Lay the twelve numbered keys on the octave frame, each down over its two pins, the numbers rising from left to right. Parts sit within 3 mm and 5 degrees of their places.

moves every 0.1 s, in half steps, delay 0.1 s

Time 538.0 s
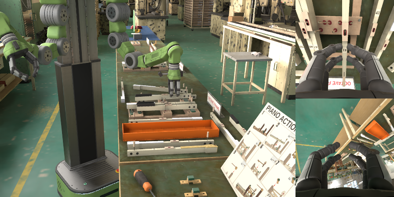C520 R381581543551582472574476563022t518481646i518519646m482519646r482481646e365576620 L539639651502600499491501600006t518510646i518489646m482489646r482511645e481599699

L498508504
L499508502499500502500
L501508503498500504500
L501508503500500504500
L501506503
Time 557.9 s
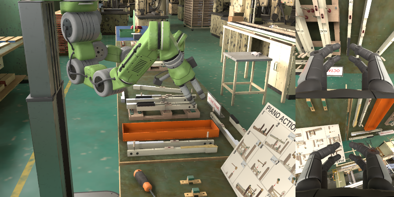C520 R540581479550582529483476596022t518481646i518519646m482519646r482481646e466576505 L547625672501600499492501600023t519520647i518481647m482481647r482519647e474583649

L525552584503502499500
L511558544
L504548515
L499524502501500498500
hold
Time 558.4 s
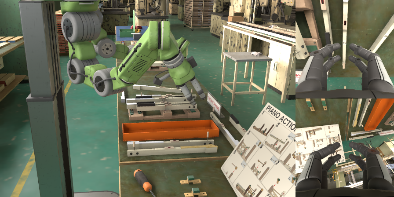C520 R540581479550582529483476596022t518481646i518519646m482519646r482481646e466576505 L552638688500600500494500600022t519519647i518481647m482481647r482519647e481583658

hold
hold
L497516501
L498532499
L498544499
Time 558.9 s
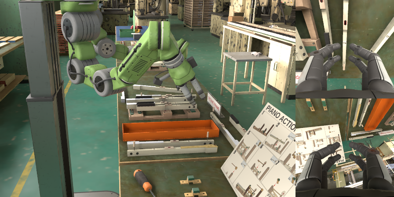C520 R540581479550582529483476596022t518481646i518519646m482519646r482481646e466576505 L552642687500600500494500600022t519519647i518481647m482481647r482519647e481584657

L498546499
L497542501
L497530501t500497500i500503500m500503500r500497500
L497518501t500495500i500505500m500505500r500495500
L496510498t500495500m500505500r500495500
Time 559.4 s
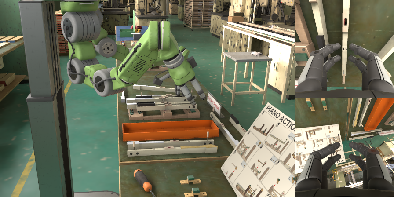C520 R540581479550582529483476596022t518481646i518519646m482519646r482481646e466576505 L552651687500600500494500600017t519516647i518483647m482483647r482517647e481587657

L498502499t500495500i500505500m500505500r500495500
Lt500495500i500505500m500505500r500495500
Lt500499500i500505500m500506500r500495500
Lt500498499i500502499m500502499r500498499
L497500501t500488494i500517492m500517492r500484492
L497498501t500477488i500530482m500530482r500469482
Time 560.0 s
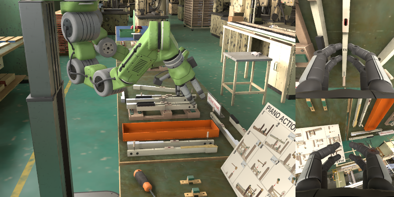C520 R540581479550582529483476596022t518481646i518519646m482519646r482481646e466576505 L552652687501600500494500600010t519513647i518487647m482487647r482513647e481587657

L497492501t500471483i500539474m500539474r500461474
L497480501
L497456501i500538475r500463475
L500432500
L500414500
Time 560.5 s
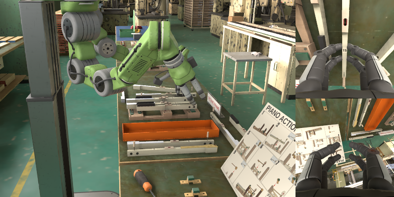C520 R540581479550582529483476596022t518481646i518519646m482519646r482481646e466576505 L552648687501600500494500600006t519510646i518489646m482489646r482510646e480587657

L498410499
L497426501
L497448501
L497472501
hold
